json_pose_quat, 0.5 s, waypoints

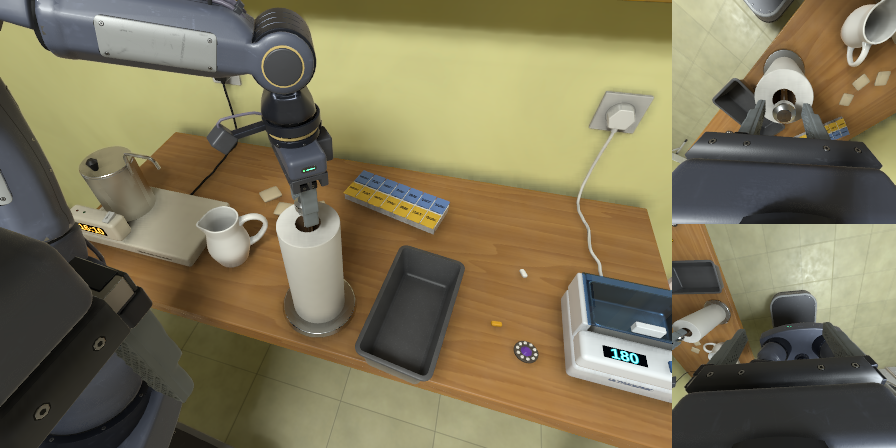R 369 75 485, 0 0 -100, 0 -100 0, 110. L 272 459 278, 0 0 -100, -67 74 0, 52. Camera 484 99 675, -28 62 -73, 93 36 -5
{"right": {"position": [0.369, 0.075, 0.485], "rotation": [0.001, 1.000, 0.000, -0.001], "gripper": 0.110}, "left": {"position": [0.272, 0.459, 0.278], "rotation": [0.000, 0.362, -0.932, 0.000], "gripper": 0.052}}

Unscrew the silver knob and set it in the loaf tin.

{"right": {"position": [0.370, 0.075, 0.485]}, "left": {"rotation": [-0.002, 0.362, -0.932, 0.000], "gripper": 0.023}}
